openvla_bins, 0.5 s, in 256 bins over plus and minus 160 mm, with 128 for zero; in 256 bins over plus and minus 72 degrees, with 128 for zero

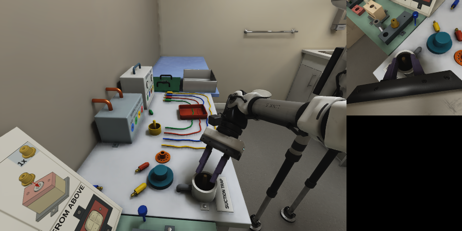R 93 162 435, -48 87 -10, -74 -34 58, 34. Camera 438, -1 -85 -52

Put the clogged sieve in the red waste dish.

127 134 129 128 127 128 19
